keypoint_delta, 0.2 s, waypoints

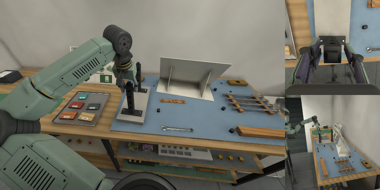R -64 329 429, 5 96 26, 98 0 -18, 52. Base. Camera 557, 0 66 75, 100 0 0

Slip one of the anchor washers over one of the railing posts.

R499483495500500499500500501 B500500500
